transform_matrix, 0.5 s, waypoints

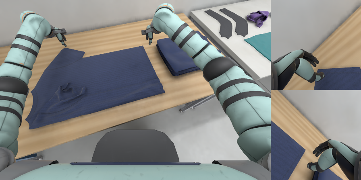R 691 -80 891, 2 1 -100, 98 17 2, 30, tips 12 18 104, 18 60 105, 4 60 105. L 695 436 876, 7 1 -100, -93 -37 -7, 30, tips 13 -18 104, 18 -61 105, 4 -61 105. Base. Head 0 53. Camera 163 1 1291, 44 0 -90, 0 -100 0
right matrix: -0.174 0.984 0.023 0.691 0.985 0.174 0.006 -0.080 0.002 0.024 -1.000 0.891; gripper: 0.030; thumb: 0.012 0.018 0.104; index: 0.018 0.060 0.105; middle: 0.004 0.060 0.105
left matrix: 0.371 -0.926 0.071 0.695 -0.928 -0.371 0.012 0.436 0.015 -0.070 -0.997 0.876; gripper: 0.030; thumb: 0.013 -0.018 0.104; index: 0.018 -0.061 0.105; middle: 0.004 -0.061 0.105
base: 0.000 0.000 0.000
head: 0.000 0.920

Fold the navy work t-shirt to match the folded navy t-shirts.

right matrix: -0.173 0.985 0.029 0.720 0.985 0.173 0.005 -0.042 0.000 0.029 -1.000 0.831; gripper: 0.029
left matrix: 0.434 -0.901 0.027 0.703 -0.901 -0.434 0.003 0.469 0.009 -0.026 -1.000 0.830; thumb: 0.012 -0.017 0.104; middle: 0.003 -0.061 0.105
